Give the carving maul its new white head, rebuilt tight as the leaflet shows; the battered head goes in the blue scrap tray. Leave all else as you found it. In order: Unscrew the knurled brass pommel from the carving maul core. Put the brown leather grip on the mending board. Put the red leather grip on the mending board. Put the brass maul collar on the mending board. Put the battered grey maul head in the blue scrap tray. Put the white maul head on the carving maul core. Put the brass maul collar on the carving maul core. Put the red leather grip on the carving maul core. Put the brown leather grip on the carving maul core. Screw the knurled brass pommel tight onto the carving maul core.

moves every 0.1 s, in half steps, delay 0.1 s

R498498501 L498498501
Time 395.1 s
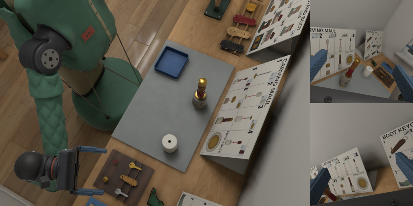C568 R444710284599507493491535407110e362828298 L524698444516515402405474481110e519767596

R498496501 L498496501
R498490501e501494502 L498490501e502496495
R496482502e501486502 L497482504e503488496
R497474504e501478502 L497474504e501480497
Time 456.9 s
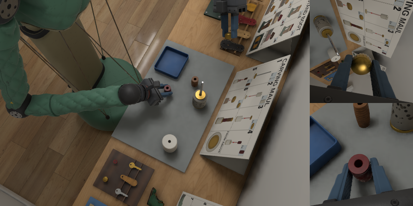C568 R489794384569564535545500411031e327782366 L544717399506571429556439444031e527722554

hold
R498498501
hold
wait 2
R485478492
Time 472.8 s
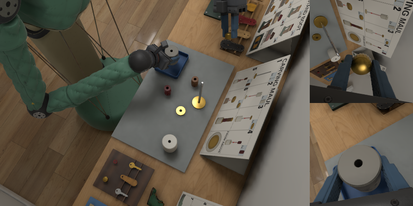C568 R494777421556565552568499427059e348786367 L544717399506571429556439444031e527722554

hold
R497514499502500499500
R497532499
R495540498
R495536498
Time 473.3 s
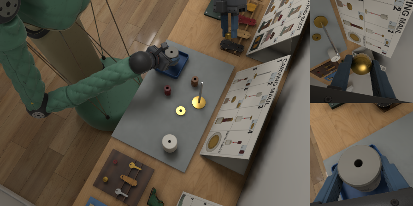C568 R494781421556564552568500427059e346786367 L544717399506571429556439444031e527722554

R497526499
R497516499
hold
hold
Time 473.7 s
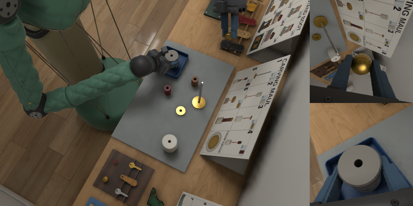C568 R494787421556564552568500427059e344785367 L544717399506571429556439444031e527722554

hold
R497498499500498500515
hold
hold
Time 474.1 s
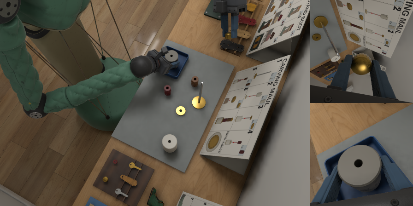C568 R494788421556564552569500427073e344785367 L544717399506571429556439444031e527722554

hold
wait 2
R488478488e501500497
R475456477
R465440461500504500500
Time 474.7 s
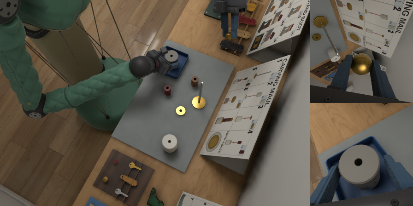C568 R493785419556564553569500427074e343785367 L544717399506571429556439444031e527722554

R464436449502508499504
R474456435502518499500
R488478421500528500508
R498492414500534500500e471500523
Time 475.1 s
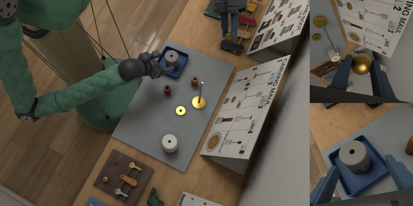C568 R487775407561564547561500421082e337783362 L544717399506571429556439444031e527722554

R500498406500536500500
R501500394500536500500
R502502387500532500500
R501502386499526498500
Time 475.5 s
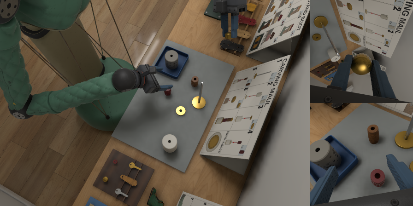C568 R487774387570564531540501408082e330782365 L544717399506571429556439444031e527722554

R499504385499522498503
R498502383500520500500e497492475
R498502387500518500500e501494475
R499502389499516498500e503492474
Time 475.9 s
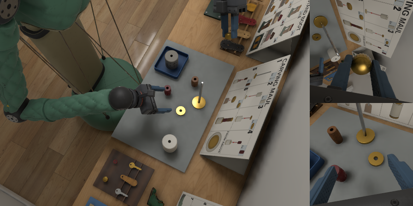C568 R487775363574564520525501403085e327780361 L544717398506571429556439444031e527722554

R498502387499518498500
R497502390500518500500
R499500394500516500500
R500500404500514500500
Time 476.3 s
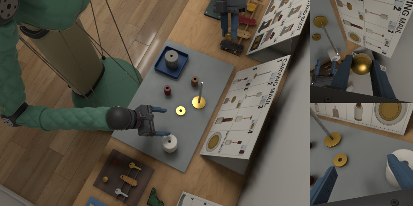C568 R487776339577563511513501401085e326778356 L544717399506571429556439444031e527722554

R499500420500514500500
R498498441499510498500
R497498463497506499500
R496498484
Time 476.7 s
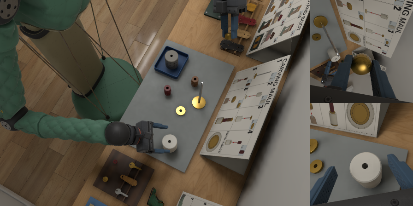C568 R487777323578563505506501400085e327776351 L544717398506571429556439444031e527722554

R498498496500502500500
R498498501
hold
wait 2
R499498503
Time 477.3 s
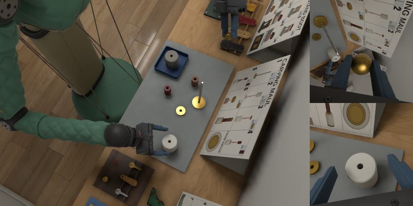C568 R487777322578563504504501400085e327776351 L544717398506571429556439444031e527722554

hold
R499498503
hold
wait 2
R504516504500500500497
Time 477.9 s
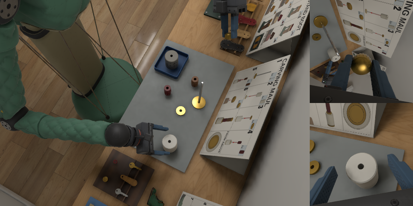C568 R488777322578563504504501400085e327776351 L544717398506571429556439444031e527722554

R510534506
R512544505
R509540505498500501494
R506534504
